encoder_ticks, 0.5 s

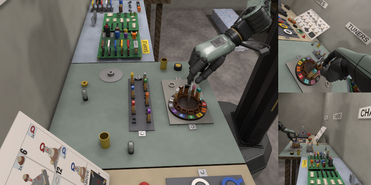R joints -72 -17 110 -43 -59 52, 322 337 97, 29 5 -96, 83 48 28, 0, tips 27 57 145, 27 89 150, 7 43 87, -13 42 77. Torso joints 769. Camera 454 967 572, 9 -74 -66, -99 -12 1
1233,1859,3299,1555,1372,2638,0,27,57,145,27,89,150,7,43,87,-13,42,77,769

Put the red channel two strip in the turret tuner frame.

1409,1962,3185,1555,1463,2637,0,27,57,145,27,89,150,7,43,87,-13,41,77,769
